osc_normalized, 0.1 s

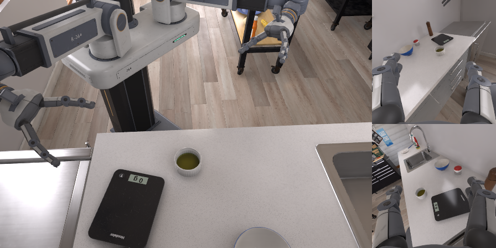R 418 -513 306, 85 39 -37, 32 -92 -23, 126, tips 0 -75 146, 12 74 147, -12 74 147. L 550 89 257, 7 -95 -31, -95 3 -30, 126, tips 0 75 145, 12 -74 147, -12 -74 147. Camera 847 -601 764, -43 47 -77, 74 67 0

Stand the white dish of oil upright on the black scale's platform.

[0.000, 0.000, 0.000, 0.000, 0.000, 0.000, -1.00, 0.000, 0.000, 0.000, 0.000, 0.000, 0.000, 0.000, 0.000, 0.000, -0.005, -0.053, -0.025, 0.006, 0.013, 0.028, -1.00, 0.000, 0.000, 0.000, 0.000, 0.000, 0.000, 0.000, 0.000, 0.000]
